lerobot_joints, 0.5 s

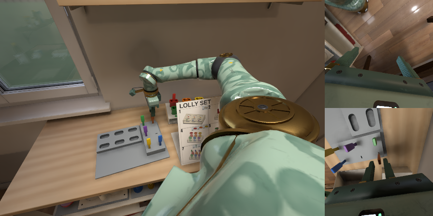R joints 78 72 -89 97 -123 89 -55, 434 -436 930, 0 1 -100, 80 -60 0, 26. L joints 10 71 -38 105 83 -78 51, 323 430 799, 0 0 -100, 0 100 0, 110. Torso joints 373. Base. Head -54 43. Camera 102 -67 1416, 43 -60 -68, -81 -58 0
{"right_j1.pos": 77.6, "right_j2.pos": 72.2, "right_j3.pos": -88.8, "right_j4.pos": 96.6, "right_j5.pos": -123.2, "right_j6.pos": 89.2, "right_j7.pos": -54.5, "right_grip.pos": 23, "left_j1.pos": 9.8, "left_j2.pos": 71.2, "left_j3.pos": -37.5, "left_j4.pos": 105.3, "left_j5.pos": 82.8, "left_j6.pos": -77.7, "left_j7.pos": 50.7, "left_grip.pos": 100, "t1.pos": 373.2, "forward.pos": 0.0, "left.pos": 0.0, "turn_left.pos": 0.0, "pan.pos": -54.2, "tilt.pos": 42.7}

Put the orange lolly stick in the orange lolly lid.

{"right_j1.pos": 76.5, "right_j2.pos": 70.8, "right_j3.pos": -92.2, "right_j4.pos": 94.5, "right_j5.pos": -121.7, "right_j6.pos": 83.3, "right_j7.pos": -52.4, "right_grip.pos": 23, "left_j1.pos": 9.8, "left_j2.pos": 71.2, "left_j3.pos": -37.5, "left_j4.pos": 105.2, "left_j5.pos": 82.7, "left_j6.pos": -77.7, "left_j7.pos": 50.7, "left_grip.pos": 100, "t1.pos": 373.5, "forward.pos": 0.0, "left.pos": 0.0, "turn_left.pos": 0.0, "pan.pos": -54.2, "tilt.pos": 42.7}
